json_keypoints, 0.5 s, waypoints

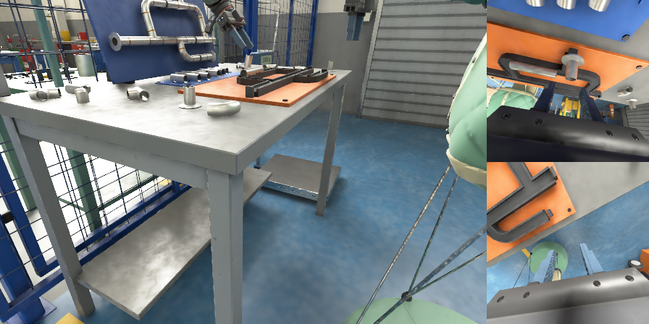R 502 -450 942, 0 0 -100, -9 -100 0, 46. L 816 -266 911, -63 -11 -77, 17 -99 0, 46. Camera 182 568 943, 55 -72 -43, -79 -61 1
{"right": {"points": [502.6, -450.0, 1061.8, 505.2, -417.0, 941.8, 499.3, -483.1, 941.8]}, "left": {"points": [890.9, -253.2, 1003.2, 821.1, -298.5, 910.8, 810.0, -233.7, 910.8]}}

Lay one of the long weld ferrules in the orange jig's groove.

{"right": {"points": [502.5, -450.0, 1061.7, 505.1, -416.9, 941.7, 499.1, -483.0, 941.7]}, "left": {"points": [892.0, -255.1, 959.6, 822.9, -300.1, 866.4, 811.9, -235.3, 866.5]}}
